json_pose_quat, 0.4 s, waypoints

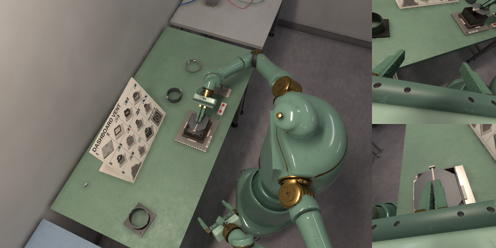R 468 -173 106, 25 80 -54, 95 -30 0, 5. L 377 296 178, 52 -63 -57, -77 -64 0, 110. Base. Camera 407 577 1406, 8 -48 -87, -99 -9 -4
{"right": {"position": [0.468, -0.173, 0.106], "rotation": [0.285, -0.708, -0.520, -0.384], "gripper": 0.005}, "left": {"position": [0.377, 0.296, 0.178], "rotation": [0.198, 0.803, -0.378, 0.417], "gripper": 0.110}, "base": [0.000, 0.000, 0.000]}

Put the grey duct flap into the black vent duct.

{"right": {"position": [0.469, -0.170, 0.102], "rotation": [0.285, -0.708, -0.518, -0.386], "gripper": 0.000}, "left": {"rotation": [0.198, 0.803, -0.379, 0.416]}}
